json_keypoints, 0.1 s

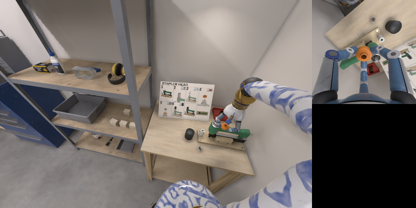R 488 -65 239, 1 0 -100, 83 55 0, 35, tips 0 -26 146, 22 13 146, -22 12 146. Head 18 42. Camera 19 177 732, 71 23 -67, 31 -95 0
{"arm": {"points": [486.7, -64.6, 359.2, 464.8, -80.1, 239.1, 510.4, -49.9, 239.4], "thumb": [0.0, -25.6, 145.8], "index": [21.8, 12.9, 145.7], "middle": [-22.1, 12.2, 146.0]}, "head": [0.316, 0.733]}

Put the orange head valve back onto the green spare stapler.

{"arm": {"points": [531.9, -53.3, 368.8, 516.3, -64.8, 248.7, 548.6, -41.3, 248.9], "thumb": [0.0, -14.7, 141.4], "index": [8.1, 4.3, 139.4], "middle": [-7.5, 4.1, 139.5]}}
